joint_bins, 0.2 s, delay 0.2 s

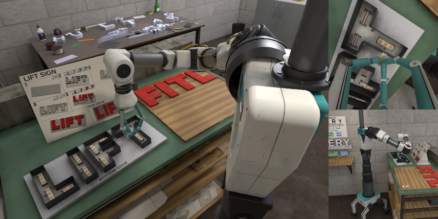R joints 42 55 -43 114 -112 104 79, 420 -235 939, -1 1 -100, -83 55 1, 4, tips 0 -12 199, 4 5 198, -6 5 197. Torso joints 434. Base. Camera 98 352 1549, 23 -76 -60, -96 -27 -3

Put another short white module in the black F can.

137 117 119 117 126 127 129 0 128 128 128 128 128 128 128 128 128 129 128 128 128
